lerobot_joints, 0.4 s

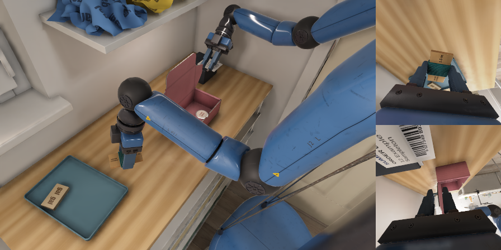R joints 5 37 49 47 -100 -104, 607 -102 130, -16 73 -66, -98 -21 1, 24. L joints 18 7 102 -9 -101 45, 476 381 101, 9 19 -98, -91 42 0, 51. Torso joints 738. Base. Camera 93 560 674, 45 -51 -73, -70 -71 6
{"right_j1.pos": 5.1, "right_j2.pos": 37.4, "right_j3.pos": 48.8, "right_j4.pos": 46.5, "right_j5.pos": -100.2, "right_j6.pos": -104.0, "right_grip.pos": 25, "left_j1.pos": 18.0, "left_j2.pos": 7.5, "left_j3.pos": 102.2, "left_j4.pos": -9.3, "left_j5.pos": -101.2, "left_j6.pos": 44.7, "left_grip.pos": 55, "t1.pos": 737.9, "forward.pos": 0.0, "left.pos": 0.0, "turn_left.pos": 0.0}

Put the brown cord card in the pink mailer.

{"right_j1.pos": 5.1, "right_j2.pos": 37.5, "right_j3.pos": 48.7, "right_j4.pos": 46.5, "right_j5.pos": -100.1, "right_j6.pos": -104.0, "right_grip.pos": 25, "left_j1.pos": 8.9, "left_j2.pos": 1.3, "left_j3.pos": 111.0, "left_j4.pos": -5.6, "left_j5.pos": -101.4, "left_j6.pos": 26.2, "left_grip.pos": 51, "t1.pos": 737.9, "forward.pos": 0.0, "left.pos": 0.1, "turn_left.pos": 0.0}
